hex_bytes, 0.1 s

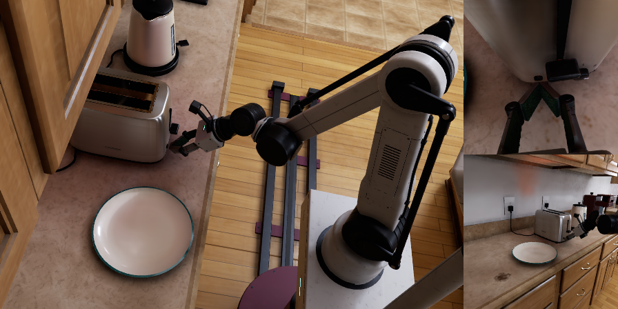R 16 1094 806, -70 71 8, 11 0 99, 0. Camera 1130, 13 80 59, 99 -16 0

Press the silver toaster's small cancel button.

80A7FA80A800800800FFF
